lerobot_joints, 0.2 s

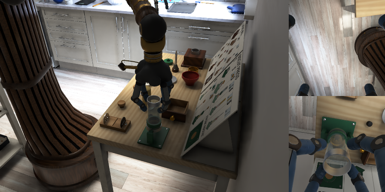R joints -9 94 101 82 85 79 71, 699 -588 1050, 0 0 -100, 80 60 0, 61, tips 0 -41 179, 40 0 179, 0 40 179, -41 0 178. L joints 60 101 -93 106 -81 84 -25, 662 345 1142, 0 0 -100, 35 -94 0, 195, tips 0 110 179, 110 0 179, 0 -110 179, -110 0 179. Torso joints 406. Base. Camera 719 -1293 1576, -6 82 -57, 100 6 -3
{"right_j1.pos": -8.7, "right_j2.pos": 94.2, "right_j3.pos": 101.5, "right_j4.pos": 81.8, "right_j5.pos": 84.5, "right_j6.pos": 78.9, "right_j7.pos": 70.9, "right_grip.pos": 31, "right_thumb_x.pos": 0.0, "right_thumb_y.pos": -40.5, "right_thumb_z.pos": 178.5, "right_index_x.pos": 40.3, "right_index_y.pos": -0.3, "right_index_z.pos": 178.6, "right_middle_x.pos": -0.3, "right_middle_y.pos": 40.4, "right_middle_z.pos": 178.8, "right_ring_x.pos": -40.9, "right_ring_y.pos": 0.2, "right_ring_z.pos": 178.5, "left_j1.pos": 60.4, "left_j2.pos": 100.7, "left_j3.pos": -93.3, "left_j4.pos": 105.6, "left_j5.pos": -80.7, "left_j6.pos": 83.9, "left_j7.pos": -25.3, "left_grip.pos": 100, "left_thumb_x.pos": 0.0, "left_thumb_y.pos": 109.7, "left_thumb_z.pos": 178.8, "left_index_x.pos": 109.9, "left_index_y.pos": 0.0, "left_index_z.pos": 178.8, "left_middle_x.pos": 0.0, "left_middle_y.pos": -109.8, "left_middle_z.pos": 178.8, "left_ring_x.pos": -109.8, "left_ring_y.pos": 0.0, "left_ring_z.pos": 178.8, "t1.pos": 406.0, "forward.pos": 0.0, "left.pos": 0.0, "turn_left.pos": 0.0}

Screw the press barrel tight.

{"right_j1.pos": -8.6, "right_j2.pos": 94.8, "right_j3.pos": 102.1, "right_j4.pos": 81.8, "right_j5.pos": 83.9, "right_j6.pos": 78.5, "right_j7.pos": 47.9, "right_grip.pos": 31, "right_thumb_x.pos": 0.0, "right_thumb_y.pos": -40.7, "right_thumb_z.pos": 178.6, "right_index_x.pos": 40.4, "right_index_y.pos": -0.3, "right_index_z.pos": 178.3, "right_middle_x.pos": 0.1, "right_middle_y.pos": 40.4, "right_middle_z.pos": 178.2, "right_ring_x.pos": -40.1, "right_ring_y.pos": 0.2, "right_ring_z.pos": 178.4, "left_j1.pos": 60.4, "left_j2.pos": 100.7, "left_j3.pos": -93.3, "left_j4.pos": 105.6, "left_j5.pos": -80.7, "left_j6.pos": 83.9, "left_j7.pos": -25.3, "left_grip.pos": 100, "left_thumb_x.pos": 0.0, "left_thumb_y.pos": 109.8, "left_thumb_z.pos": 178.8, "left_index_x.pos": 109.9, "left_index_y.pos": 0.0, "left_index_z.pos": 178.8, "left_middle_x.pos": 0.0, "left_middle_y.pos": -109.9, "left_middle_z.pos": 178.8, "left_ring_x.pos": -109.8, "left_ring_y.pos": 0.0, "left_ring_z.pos": 178.8, "t1.pos": 406.0, "forward.pos": 0.0, "left.pos": 0.1, "turn_left.pos": 0.0}
